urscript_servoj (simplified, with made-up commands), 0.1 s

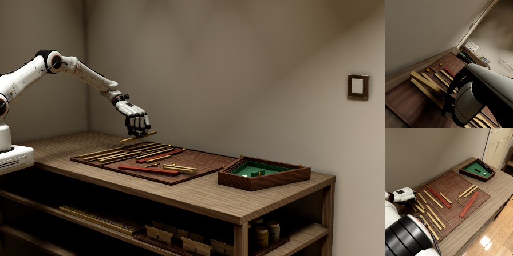R joints 5 57 60 -74 84 85, 770 -227 889, -1 -15 -99, -7 -99 15, 0, tips 24 51 154, 26 80 157, 9 64 89, -14 60 79, -31 60 72. Torso joints 530. Base. Camera -1437 -1740 1414, 86 47 -18, 48 -88 0
servoj([0.0788, 0.9945, 1.0495, -1.2864, 1.4736, 1.4890])
rq_move(255)
set_thumb([0.024, 0.051, 0.154])
set_index([0.026, 0.080, 0.157])
set_middle([0.009, 0.064, 0.089])
set_ring([-0.014, 0.060, 0.079])
set_little([-0.031, 0.060, 0.072])
set_torso([0.530])
set_base([0.000, 0.000, 0.0000])

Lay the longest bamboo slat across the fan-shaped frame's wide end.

servoj([0.1272, 0.9015, 1.1657, -1.2737, 1.3027, 1.4605])
set_thumb([0.025, 0.056, 0.153])
set_index([0.027, 0.076, 0.155])
set_middle([0.009, 0.065, 0.089])
set_base([0.000, 0.000, 0.0003])
